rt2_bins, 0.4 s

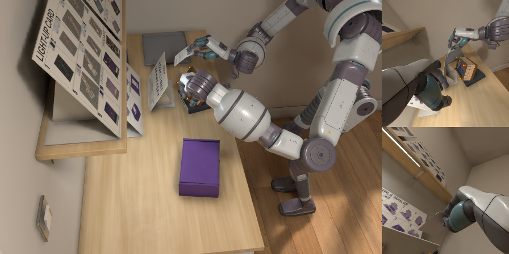R 635 -85 1057, 86 -34 -39, 36 -15 92, 0, tips 22 51 152, 25 68 154, 9 56 79. L 661 217 1038, 6 -20 -98, -29 93 -21, 26, tips 21 -35 153, 30 -81 155, 6 -81 154. Base. Camera 746 1396 2063, -5 -70 -71, -100 7 1

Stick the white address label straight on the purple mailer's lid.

0 128 128 128 128 128 128 255 128 128 128 128 128 128 128 128 128 128 128 128 128 128 128 200 128 128 128 128 128 128 128 128 128 128 134 128
